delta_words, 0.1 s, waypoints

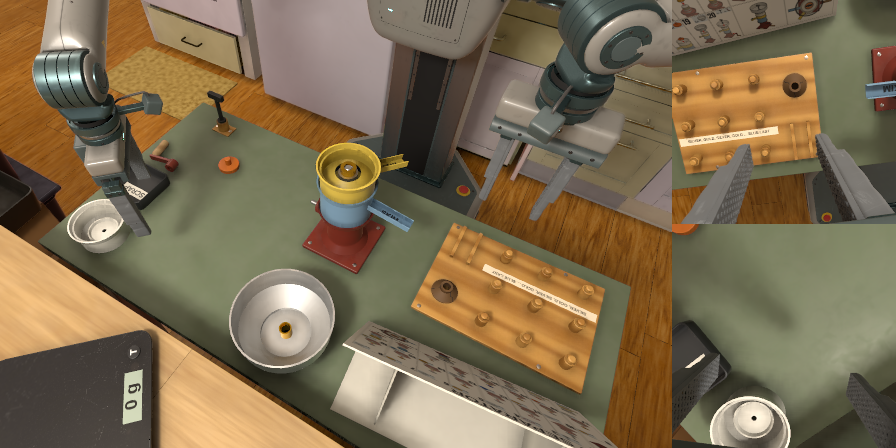R -347 612 485, 0 100 0, 25 0 -97, 126. L 259 469 380, 0 100 0, -87 0 49, 63. Base. Camera 716, 1 82 58, 100 -2 0

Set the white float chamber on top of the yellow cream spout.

R left 68 down 21 cw 4 L right 0 tipaway 0 B500500500
